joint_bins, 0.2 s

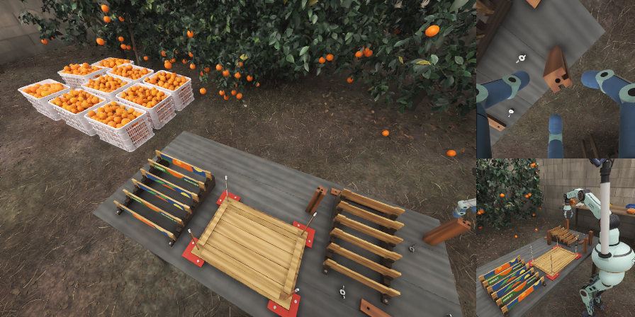R joints 25 49 49 3 75 53, 591 -280 195, 0 0 -100, 19 -98 0, 68, tips 0 -42 146, 36 21 147, -36 21 147. Torso joints 277. Base. Head 27 47. Camera 44 246 727, 61 31 -73, 45 -89 0

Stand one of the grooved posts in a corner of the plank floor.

128 131 134 128 119 126 85 128 135 127 120 123 127 136 123 127 128 128 128 128 128 128
